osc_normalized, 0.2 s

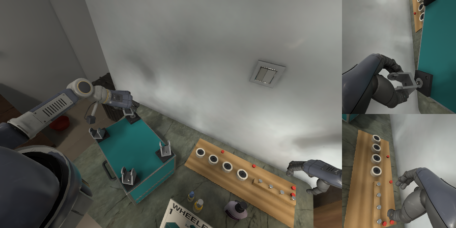R 458 -346 203, 0 -1 -100, 66 75 0, 57, tips 15 11 125, 23 82 126, 6 83 125, -10 40 66, -21 39 60. L 510 400 266, 47 18 -86, -37 93 -1, 35, tips 15 -20 124, 24 -70 125, 6 -70 125, -10 -43 56, -22 -42 51. Base. Camera 107 29 780, 63 24 -74, 36 -93 0

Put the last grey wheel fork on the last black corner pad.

[0.000, 0.000, 0.000, 0.000, 0.000, 0.000, -0.18, 0.000, 0.000, 0.000, 0.000, 0.000, 0.000, 0.000, 0.000, 0.000, 0.000, 0.000, 0.000, 0.000, 0.000, 0.000, 0.001, -0.002, -0.024, 0.000, 0.000, 0.000, 0.58, 0.000, 0.000, 0.000, 0.000, 0.000, 0.000, 0.000, 0.000, 0.000, 0.000, 0.000, 0.000, 0.000, 0.000, 0.000, 0.000, 0.000, 0.000]
